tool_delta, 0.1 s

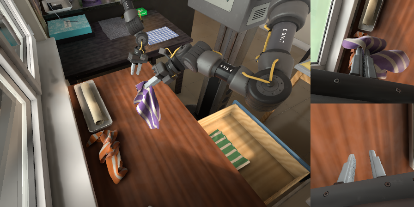R -134 694 854, -26 92 -30, -81 -38 -44, 29. L -36 522 554, -76 65 -9, 56 71 42, 2. Camera 1606, -1 76 65, 100 1 0

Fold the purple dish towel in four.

R500500500500500500501 L501496506501499512502
